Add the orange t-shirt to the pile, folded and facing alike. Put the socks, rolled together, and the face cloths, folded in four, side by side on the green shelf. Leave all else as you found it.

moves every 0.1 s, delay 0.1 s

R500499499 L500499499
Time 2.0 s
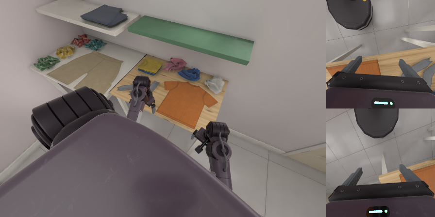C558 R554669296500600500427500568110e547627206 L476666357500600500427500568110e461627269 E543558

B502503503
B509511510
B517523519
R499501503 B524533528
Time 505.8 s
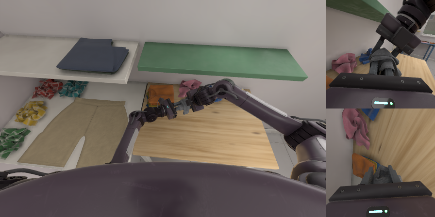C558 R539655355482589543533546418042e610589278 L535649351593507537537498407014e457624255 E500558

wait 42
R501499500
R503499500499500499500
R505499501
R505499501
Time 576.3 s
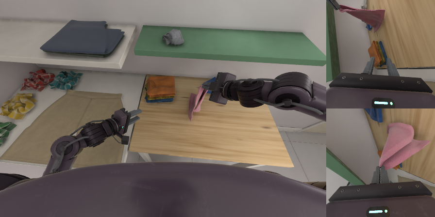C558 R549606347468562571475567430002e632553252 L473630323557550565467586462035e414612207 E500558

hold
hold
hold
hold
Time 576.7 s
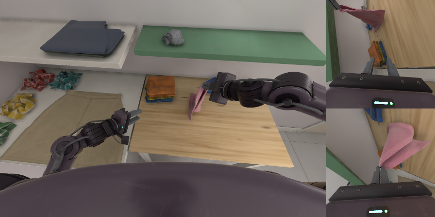C558 R549606347468562571475567430002e632553252 L473630323557550565467586462035e414612207 E500558

hold
hold
hold
R500495499e500493502 L499495499e501495500
R500489499e500486502 L499489499e501489500
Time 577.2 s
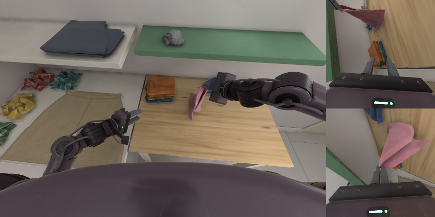C558 R549606347468562571475567430002e632553252 L473630323557550565467586462035e414612207 E500558

R499482499e500481502 L500483498e500483500
R499477499e500480501 L500478498e499481501
R499473499e500479501 L499472499e497480504
R500475499e500479501 L499475500e498480503
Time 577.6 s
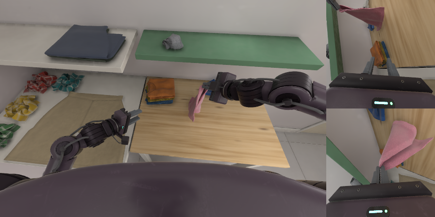C558 R549605347468562572475567430002e632552252 L473630323557550565467586462035e414612207 E500558

R499477499e500479501 L500478499e500480501
R499479499e500479501 L500480499e500480500
R500480498e500479501 L499480499e500480500
R500479498e500479501 L499479498e500480501
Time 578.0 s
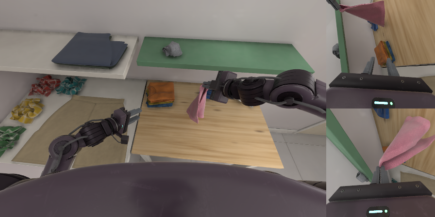C558 R549604347468562571475567430002e632552252 L473628323557550565467586462035e413612208 E500558

R499479499e500480501 L499480498e500480500
R499480499e500480502 L499481499e500480500
R499479499e500480501 L500480499e500480501
R500479499e500480501 L500479499e500480501
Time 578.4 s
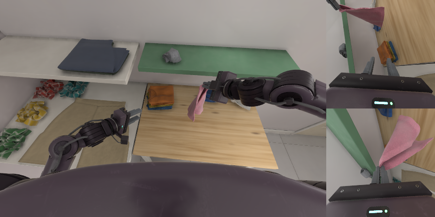C558 R549604347468562571475567430002e632552252 L473629323557550565467586462035e413612207 E500558

R500483499e500480501 L499482499e501480500
R499489499e500484501 L499489499e502484499
R499495499 Le501493499
hold
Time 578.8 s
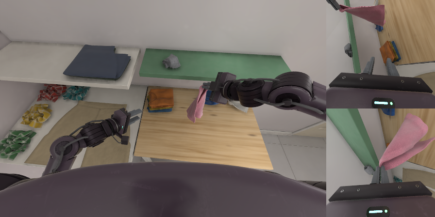C558 R549606347468562571475567430002e632552252 L473630323557550565467586462035e414612207 E500558

hold
hold
hold
hold
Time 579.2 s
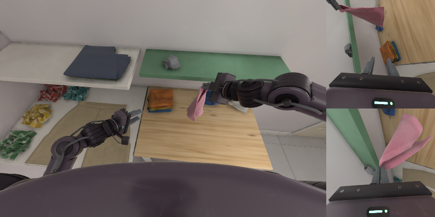C558 R549606347468562571475567430002e632552252 L473631323557550565467586462035e414612207 E500558

B500496499
B499487496
B499474492
B498463489
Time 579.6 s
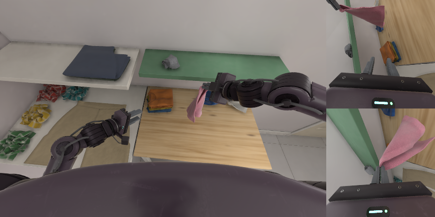C558 R549606347468562571476567430002e634552252 L474631323557550565467587462035e416612207 E500558

B497455486
B497449484
B497446484
B497447484
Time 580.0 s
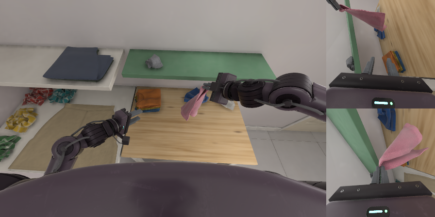C558 R549606347468562571475567430002e632552251 L474630323557550565467586462035e414612207 E500558

B497451485
B497456486
B498464489
B499475492
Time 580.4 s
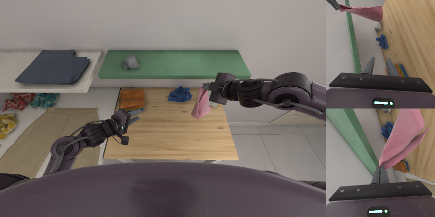C558 R548606347468562571475567430002e631552252 L473630323557550565467586462035e413612206 E500558

B499486496
hold
hold
hold
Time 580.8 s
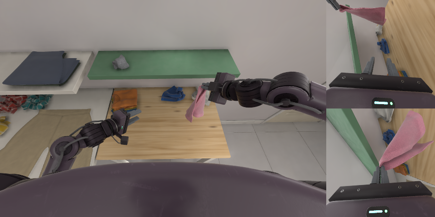C558 R547606347468562571475567430002e630552253 L472630323557550565467586462035e412612207 E500558

hold
hold
hold
hold
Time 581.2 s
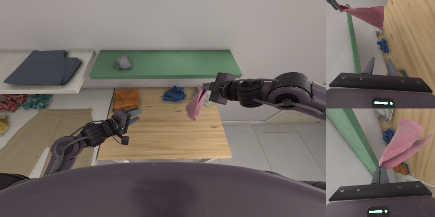C558 R549606347468562571476567430002e632552252 L473630323557550565467586462035e414612207 E500558

hold
hold
hold
hold
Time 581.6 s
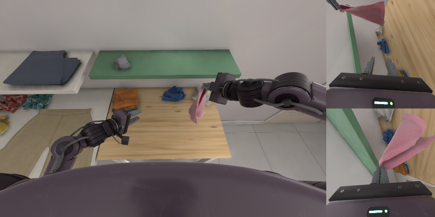C558 R549606347468562571475567430002e632552252 L473630323557550565467586462035e414612207 E500558

hold
hold
hold
hold
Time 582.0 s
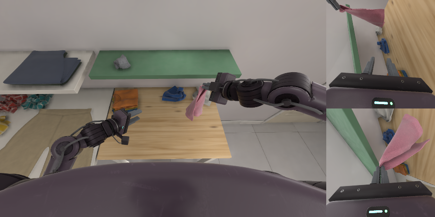C558 R549606347468562571475567430002e632552252 L473630323557550565467586462035e414612207 E500558

hold
hold
hold
hold
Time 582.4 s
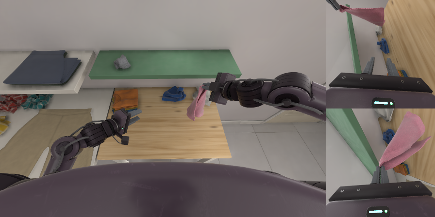C558 R549606347468562571475567430002e632552252 L473630323557550565467586462035e414612207 E500558

hold
hold
hold
hold
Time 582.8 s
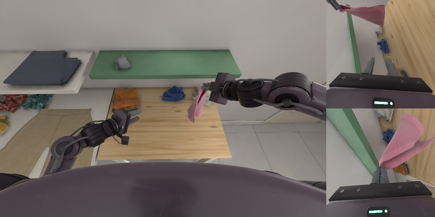C558 R549606347468562571475567430002e632552252 L473630323557550565467586462035e414612207 E500558

hold
hold
hold
hold
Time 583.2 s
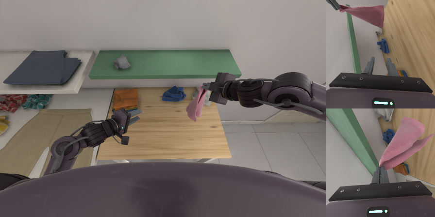C558 R549606347468562571475567430002e632552252 L473630323557550565467586462035e414612207 E500558

hold
hold
hold
hold
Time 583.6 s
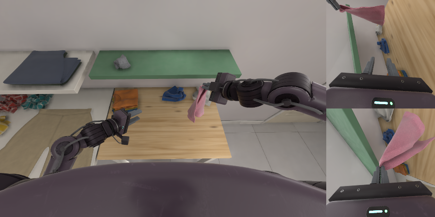C558 R549606347468562571475567430002e632552252 L473630323557550565467586462035e414612207 E500558

hold
hold
hold
hold
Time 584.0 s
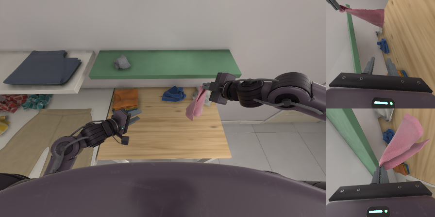C558 R549606347468562571475567430002e632552252 L473630323557550565467586462035e414612207 E500558

hold
hold
hold
hold
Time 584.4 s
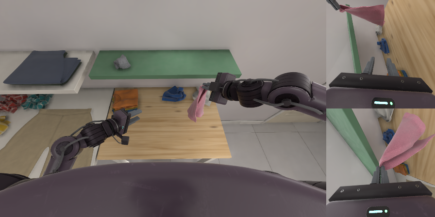C558 R549606347468562571475567430002e632552252 L473630323557550565467586462035e414612207 E500558

hold
hold
hold
hold
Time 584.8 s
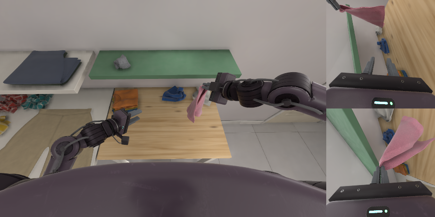C558 R549606347468562571475567430002e632552252 L473630323557550565467586462035e414612207 E500558

hold
hold
hold
hold
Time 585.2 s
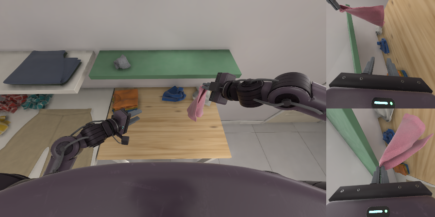C558 R549606347468562571475567430002e632552252 L473630323557550565467586462035e414612207 E500558

hold
hold
hold
hold
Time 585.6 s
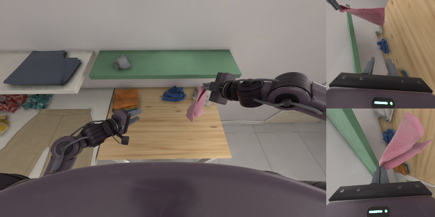C558 R549606347468562571475567430002e632552252 L473630323557550565467586462035e414612207 E500558

hold
hold
hold
hold
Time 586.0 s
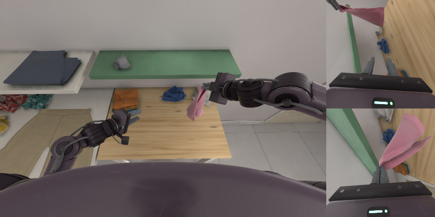C558 R549606347468562571475567430002e632552252 L473630323557550565467586462035e414612207 E500558

hold
hold
hold
hold
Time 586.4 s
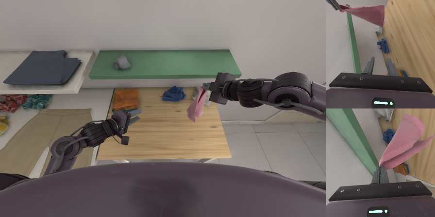C558 R549606347468562571475567430002e632552252 L473630323557550565467586462035e414612207 E500558

hold
hold
hold
hold
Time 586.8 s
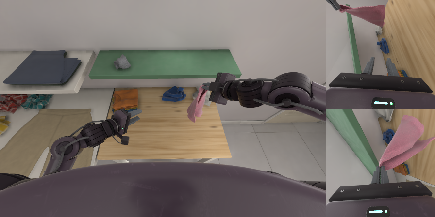C558 R549606347468562571475567430002e632552252 L473630323557550565467586462035e414612207 E500558

hold
hold
hold
hold
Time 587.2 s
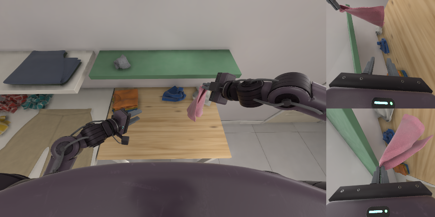C558 R549606347468562571475567430002e632552252 L473630323557550565467586462035e414612207 E500558

hold
hold
hold
hold
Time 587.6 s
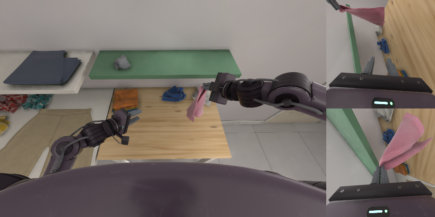C558 R549606347468562571475567430002e632552252 L473630323557550565467586462035e414612207 E500558

hold
R497499500500501500500 L500501498502501502505
R495499500 L499503497504502504500
R494498501500502500500 L499505497505503505500
R493498501501503501500 L500506497506503505500
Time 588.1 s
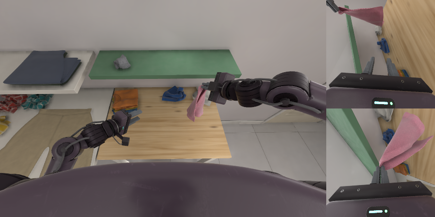C558 R548606347468562571475567430002e631552254 L473631323556550566464586465035e414612206 E500558

R492498502501503501500 L500506497507503506500
R491499502500502500500 L500506496507504507500
R491498502500503500500 L500507496508504507500
R491498502500504501500 L500508497508504507500
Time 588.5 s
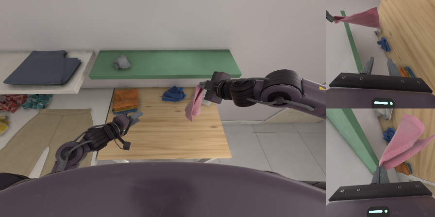C558 R545606349471562573471567431002e630552259 L473634322555549568454585476040e415610202 E500558

R490498502500503501500 L501508497508504508500
R490498503500503501500 L501507497509505509500
R489498503500504501500 L501508497510505509500
R489498503500504501500 L502509498510505509500
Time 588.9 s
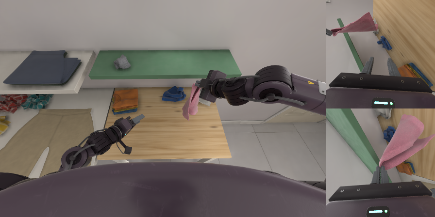C558 R541605350474562574467566433002e628551266 L474637321554546570442581491040e417609199 E500558

R489498503500504501500 L502509498510505509500
R489498503500504501500 L502509498510505509500
R488498503500504501500 L503509498510506510500
R488498503500505501500 L503509499511506510504
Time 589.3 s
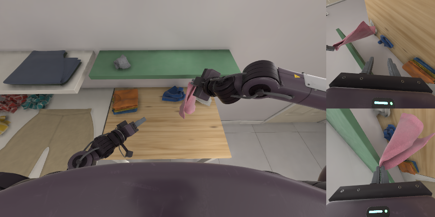C558 R536605352477562575462565435002e624551275 L475642321554543573432573508040e417607197 E500558

R488498503500505501500 L504509499510504511500
R488498503500504500500 L506509499510503511500
R489498503500504500500e484494521 L508509500510502512500
R489499503500504501500e484495519 L510509500509502512500
